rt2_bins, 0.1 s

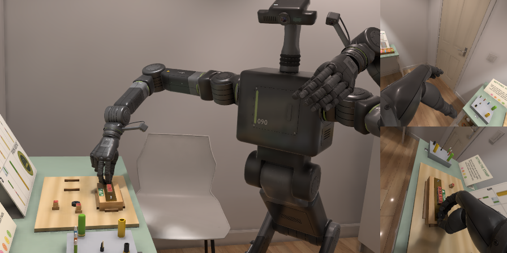R 388 -428 839, 0 0 -100, 92 40 0, 17, tips 14 30 124, 23 63 125, 6 62 125, -10 42 56, -22 42 51. L 468 225 1211, 43 -60 -68, -86 -50 -10, 96, tips 15 12 123, 21 -106 124, 4 -106 125, -13 -107 122, -28 -104 102. Camera 1345 561 1320, -80 -56 -21, -59 81 7

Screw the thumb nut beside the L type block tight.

0 128 128 128 128 128 105 249 128 128 128 128 128 128 128 128 128 128 128 128 128 128 128 128 128 128 128 128 128 0 128 128 128 128 128 128 128 128 128 128 128 128 128 128 128
